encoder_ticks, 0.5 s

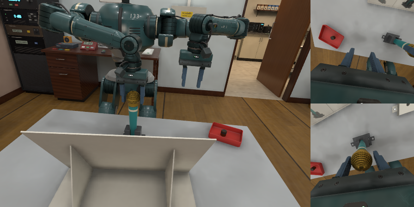R joints 96 -4 -103 83 -81 77 -91, 401 106 196, 0 2 -100, -6 -100 -2, 63. L joints 106 75 -100 120 97 -92 45, 374 325 270, 0 -1 -100, 0 -100 1, 46. Torso joints 411. Base. Camera 1036 227 506, -89 -5 -45, -8 100 5
3145,2003,875,2989,1121,2920,1009,63,3260,2901,907,3411,3150,997,2557,46,411,0,0,2048

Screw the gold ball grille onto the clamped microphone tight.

3147,2003,873,2991,1118,2920,1011,43,3260,2900,908,3412,3150,996,2558,46,411,0,0,2048
